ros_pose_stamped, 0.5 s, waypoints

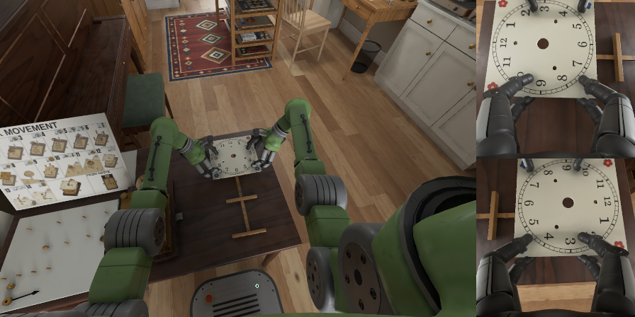R 562 -186 59, 1 52 -86, 100 -2 0, 70, tips 18 -43 146, 18 43 147, -18 43 146, -18 -43 147. L 566 -18 57, -1 -52 -85, -100 2 0, 70, tips 18 43 146, 18 -43 147, -18 -43 147, -18 43 146. Base. Camera 106 -17 746, 55 -12 -83, -21 -98 0
right_pose: {position: {x: 0.5620, y: -0.1857, z: 0.0585}, orientation: {x: -0.690, y: -0.673, z: -0.190, w: 0.188}}
right_gripper: {position: 0.0699}
right_thumb: {thumb_x: 0.0184, thumb_y: -0.0432, thumb_z: 0.1462}
right_index: {index_x: 0.0184, index_y: 0.0427, index_z: 0.1467}
right_middle: {middle_x: -0.0184, middle_y: 0.0430, middle_z: 0.1464}
right_ring: {ring_x: -0.0184, ring_y: -0.0430, ring_z: 0.1466}
left_pose: {position: {x: 0.5655, y: -0.0178, z: 0.0575}, orientation: {x: 0.674, y: -0.687, z: 0.188, w: 0.194}}
left_gripper: {position: 0.0696}
left_thumb: {thumb_x: 0.0184, thumb_y: 0.0430, thumb_z: 0.1464}
left_index: {index_x: 0.0184, index_y: -0.0426, index_z: 0.1467}
left_middle: {middle_x: -0.0184, middle_y: -0.0430, middle_z: 0.1470}
left_ring: {ring_x: -0.0184, ring_y: 0.0429, ring_z: 0.1461}
base: {forward: 0.0000, left: 0.0000, turn_left: 0.000}

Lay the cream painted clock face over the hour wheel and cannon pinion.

right_pose: {position: {x: 0.5266, y: -0.1801, z: 0.1295}, orientation: {x: -0.686, y: -0.675, z: -0.193, w: 0.190}}
right_gripper: {position: 0.0715}
right_thumb: {thumb_x: 0.0181, thumb_y: -0.0436, thumb_z: 0.1461}
right_index: {index_x: 0.0184, index_y: 0.0430, index_z: 0.1466}
right_middle: {middle_x: -0.0184, middle_y: 0.0430, middle_z: 0.1468}
right_ring: {ring_x: -0.0184, ring_y: -0.0430, ring_z: 0.1468}
left_pose: {position: {x: 0.5264, y: -0.0249, z: 0.1297}, orientation: {x: 0.667, y: -0.692, z: 0.191, w: 0.198}}
left_gripper: {position: 0.0711}
left_thumb: {thumb_x: 0.0183, thumb_y: 0.0437, thumb_z: 0.1465}
left_index: {index_x: 0.0184, index_y: -0.0437, index_z: 0.1468}
left_middle: {middle_x: -0.0184, middle_y: -0.0427, middle_z: 0.1467}
left_ring: {ring_x: -0.0184, ring_y: 0.0430, ring_z: 0.1469}
base: {forward: 0.0001, left: 0.0003, turn_left: 0.000}
